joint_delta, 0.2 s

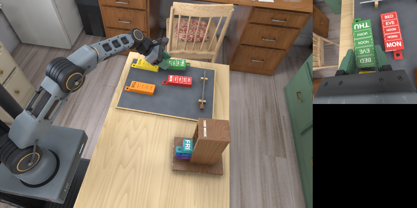R joints -61 51 55 127 -54 82, 498 536 63, 77 6 -63, 8 -100 0, 45. Torso joints 362. Base. Camera 567 -211 809, -8 56 -83, 99 17 1

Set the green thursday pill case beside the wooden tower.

R532393686434638521492 B500500500
